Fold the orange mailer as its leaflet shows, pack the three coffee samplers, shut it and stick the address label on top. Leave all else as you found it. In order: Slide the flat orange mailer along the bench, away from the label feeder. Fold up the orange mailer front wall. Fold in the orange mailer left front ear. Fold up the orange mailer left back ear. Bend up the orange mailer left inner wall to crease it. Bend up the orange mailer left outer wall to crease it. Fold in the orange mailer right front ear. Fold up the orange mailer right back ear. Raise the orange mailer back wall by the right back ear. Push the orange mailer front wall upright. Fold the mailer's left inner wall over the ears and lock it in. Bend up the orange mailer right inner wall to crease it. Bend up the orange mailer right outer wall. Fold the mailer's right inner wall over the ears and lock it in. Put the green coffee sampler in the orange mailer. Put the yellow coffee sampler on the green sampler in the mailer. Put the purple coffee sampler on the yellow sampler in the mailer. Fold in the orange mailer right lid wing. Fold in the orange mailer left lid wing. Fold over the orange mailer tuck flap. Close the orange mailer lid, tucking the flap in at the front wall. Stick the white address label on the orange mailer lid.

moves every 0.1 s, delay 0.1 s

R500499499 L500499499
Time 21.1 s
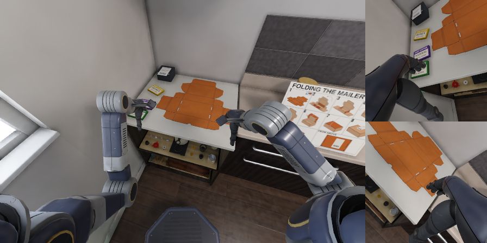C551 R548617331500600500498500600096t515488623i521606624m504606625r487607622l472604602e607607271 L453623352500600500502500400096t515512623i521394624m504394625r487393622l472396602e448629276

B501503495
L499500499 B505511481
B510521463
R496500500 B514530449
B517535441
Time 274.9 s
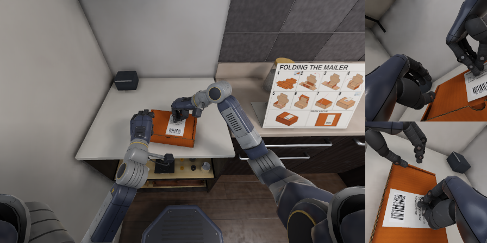C551 R495621348481598496413485547000t515547617i525552626m504546623r488550621l472553609e572617293 L467614341498565576501576435022t515471625i522434626m504435625r487434622l473433610e436634222

L498512505
Rt495495502 L500511499
R501505498i500501500 L500509499
R510505500 L501506500t500502500
R516505502i501501500
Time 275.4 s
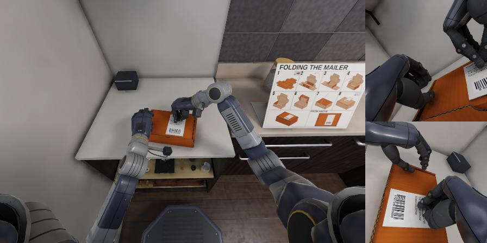C551 R495621348481598496413485547000t515546617i524550626m504546623r488551621l472553609e572617293 L466619346498568574502574432019t515468624i522434626m504435625r487434622l473433610e438635225

R505505504 Lt500506501
R488505505 L501503500t499508502
R477505504 Lt500509502
R475505499m499505503 Lt500510502
R483505486 Lt501511502
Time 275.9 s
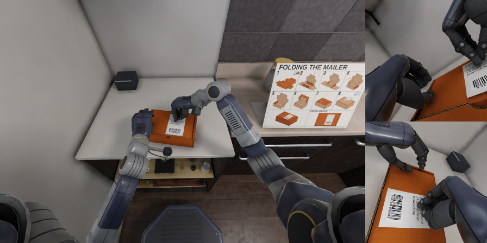C551 R493621350481598495413486547000t515546617i525550625m504545622r488548620l472553609e570616294 L466619347498568574502574432017t514467623i522434626m504435625r487434622l473433610e438635225

R493505476i501502501 Lt501512502
R506505478 Lt501513502
R517505485e511508486
R523505490 Lt500514502
R524505490 Lt500515502
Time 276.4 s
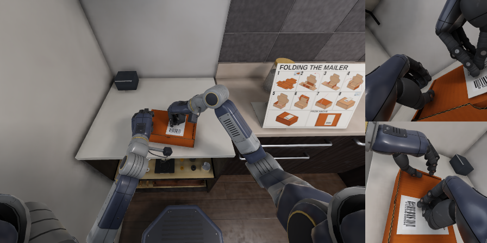C551 R492621342481598496413485547000t515547617i526551626m504547623r487551621l472553609e571619290 L466619347498568574502574433018t516468623i522434626m504435625r487434622l473433610e438635225

R514505480 L501504500
R501506472i499500500 Lt500516503
R488506480 Lt500516503
R479505493t495495502 Lt500516503
R474505500 Lt500517503
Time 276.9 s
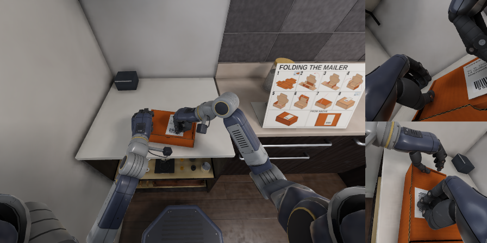C551 R496622333481598496413485547000t515546617i525551626m504546622r488550621l472553609e573623284 L466619347498567574502574433019t515469624i522434626m504435625r487434622l473433610e438635225

R475503502 L500502500t501517502
R484496501i500499500 L500486500t501518502
R494489500 L499469499499501500500
R499489499 L490467491501505500500t500504500
L480474483503509500500t499490499
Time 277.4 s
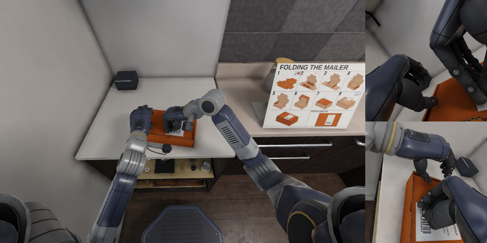C551 R487620333482598494413487547000t514546618i525551626m503547624r488551621l472553609e569620289 L465612346498568573502573432035t516485626i522434626m504435625r487434622l473433610e441636228

L474478480504511500500t499487499e485494481
L475479481504511500500t500490499e478493485
L486486488503507500500e483495492
Rt495496502i499499499 Le494498498
Rm500502501 L500499500
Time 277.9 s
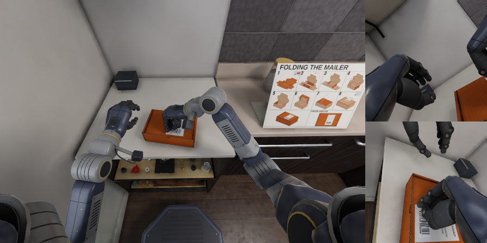C551 R487618333481598494413486547000t514546618i525551626m503547624r488551621l472553609e569620290 L455601338511564576490577437023t515473625i522434626m504435625r487434622l473433610e434633221

R501500499i499499500
hold
Rt495487503i499500500m500503501
hold
Rt495487503 L501500498
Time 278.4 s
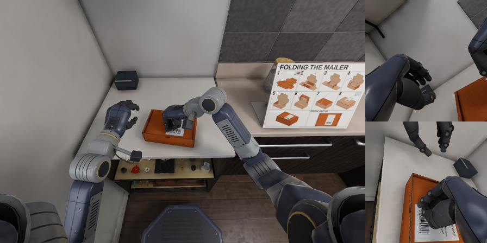C551 R487618333481598494413486547000t514545618i524551626m504548624r488551621l472553609e569620290 L455600338511564576490577437023t515472625i522434626m504435625r487434622l473433610e433633221

Rt499494501
Rt501497501i499500500 L500499498
Rt502495501i499499500
Rt503508498i498493497m501497498
Rt505523492i497485494m501493497
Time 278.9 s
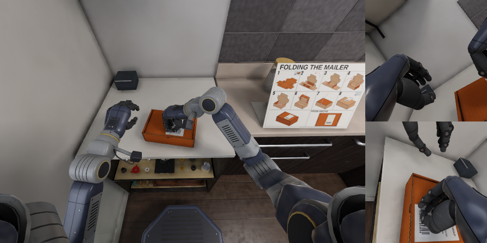C551 R487618333481598494413486547004t511531622i523551626m504551625r488551621l472553609e569620290 L455600338511564576490577437023t515472625i522434626m504435625r487434622l473433610e433633221

R503496500501501500500t504521493i498490495m501496498r500503501l499502501 Lt500506500i499493500m500493500r500493500l500492500
R508490503501503500500t501497501i500511503m499513502r500511502l496514503 Lt500515500i499485500m500484500r500485500l501487500
R516483505502506500500t501475504i501532505m499533504r499529502l498528502 Lt500522500i500478500m500482501r500478500l499480500
R524478505503509500500t500463504i500541502m500536502r500531500l502528499 Lm500483500l500485499
R530476504504510500500t500468503i499528500m500523500l502521497e514494500 Li500491499r500490500
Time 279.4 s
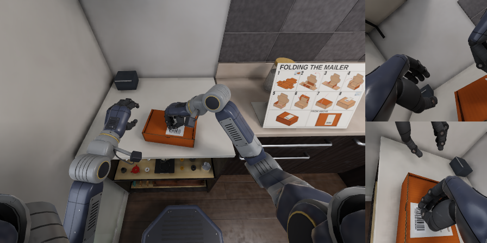C551 R491614335481598497415485551009t514535621i523556627m504562626r487564624l469568613e570619291 L455600338511564576490577437050t515486625i521420626m504421626r487420622l473418610e433633221

R533479501504510500500i498517498m500513498r501511498l502510497e516496497 Ll501497499
R535483497504510500500t501494500r500507499l501508498
R537486494504510500500i499504499m500504499l501506498
R537488493504510499500
R537489493504510499500t501501500
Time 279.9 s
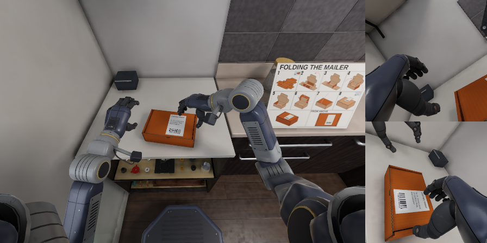C551 R509604335481598508427480565070t514504624i522589626m504589626r487589622l473589609e578619287 L455600338511564576490577437070t515495625i521411625m504411625r487410622l473409609e433633221

R537489492504510500500
R538489491503510500500
R534490492503508499500
R525493495503506499500
R515496497501504500500
